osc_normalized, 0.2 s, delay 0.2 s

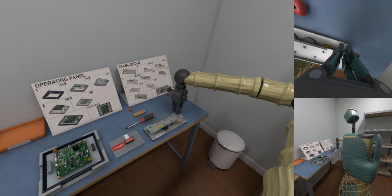R 674 -423 54, -1 1 -100, 23 -97 -1, 8. Base. Head -20 35. Camera 133 -30 606, 77 -27 -58, -33 -94 0

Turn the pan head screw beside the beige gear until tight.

[-0.013, -0.038, 0.000, 0.001, 0.008, -0.627, 1.00, 0.000, 0.000, 0.000, 0.000, 0.000]
